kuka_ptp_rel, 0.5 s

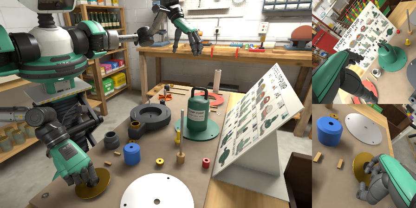R joints 68 53 -76 101 48 -57 55, 562 -184 831, -5 10 -99, 100 2 -4, 12, tips 17 27 107, 18 65 108, 6 44 64, -10 41 57, -21 40 52. L joints 88 69 -53 99 77 -85 21, 542 349 1122, 0 0 -100, -100 9 0, 96, tips 15 12 123, 21 -106 124, 4 -106 125, -13 -107 122, -28 -104 102. Torso joints 240. Base. Camera 973 -326 1254, -60 67 -43, 75 66 -3

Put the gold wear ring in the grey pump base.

R: PTP_REL {A1 1.50, A2 0.69, A3 1.34, A4 1.52, A5 1.96, A6 -2.43, A7 -0.81}
R: GRIP(0.0)
R: SET_thumb({thumb_x 0.0, thumb_y -4.7, thumb_z 2.0})
R: SET_index({index_x -0.1, index_y 3.8, index_z 2.1})
R: SET_middle({middle_x 0.0, middle_y 0.4, middle_z 2.0})
R: SET_ring({ring_x -0.6, ring_y 0.8, ring_z 2.0})
R: SET_little({little_x -0.1, little_y -0.1, little_z 1.0})
